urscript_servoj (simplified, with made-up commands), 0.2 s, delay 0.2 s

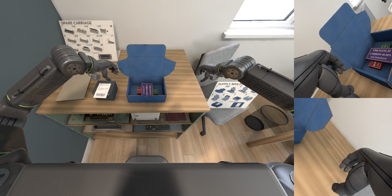R joints 60 72 -61 109 63 -48 25, 556 -310 942, 17 4 -98, 95 26 17, 36, tips 13 15 104, 18 63 105, 3 63 105, -11 63 102, -23 65 91. L joints 53 57 -43 125 61 -71 27, 503 171 1000, 15 -9 -98, -85 49 -17, 35, tips 13 -15 104, 17 -63 106, 4 -63 106, -11 -64 103, -23 -65 92. Torso joints 679. Base. Head 0 54. Camera 126 -1 1339, 58 0 -82, 0 -100 0
right: servoj([1.0422, 1.2620, -1.0695, 1.9029, 1.0975, -0.8460, 0.4424])
right: rq_move(142)
right: set_thumb([0.013, 0.015, 0.104])
right: set_index([0.018, 0.063, 0.105])
right: set_middle([0.003, 0.063, 0.105])
right: set_ring([-0.011, 0.063, 0.102])
right: set_little([-0.023, 0.065, 0.091])
left: servoj([0.9304, 1.0008, -0.7419, 2.1755, 1.0645, -1.2343, 0.4740])
left: rq_move(143)
left: set_thumb([0.013, -0.015, 0.104])
left: set_index([0.017, -0.063, 0.106])
left: set_middle([0.004, -0.063, 0.106])
left: set_ring([-0.011, -0.064, 0.103])
left: set_little([-0.023, -0.065, 0.092])
set_torso([0.679])
set_base([0.000, 0.000, 0.0000])
set_head([-0.0014, 0.9505])

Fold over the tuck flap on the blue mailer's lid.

right: servoj([1.0957, 1.1841, -1.0193, 1.8437, 1.2556, -0.9034, 0.5020])
right: rq_move(141)
left: servoj([0.9244, 1.0272, -0.7472, 2.1702, 1.1123, -1.1597, 0.2685])
left: rq_move(169)
left: set_thumb([0.013, -0.018, 0.104])
left: set_index([0.017, -0.061, 0.106])
left: set_middle([0.004, -0.062, 0.106])
left: set_ring([-0.011, -0.062, 0.103])
left: set_little([-0.023, -0.063, 0.092])
set_base([0.000, 0.000, 0.0003])
set_head([-0.0012, 0.9487])
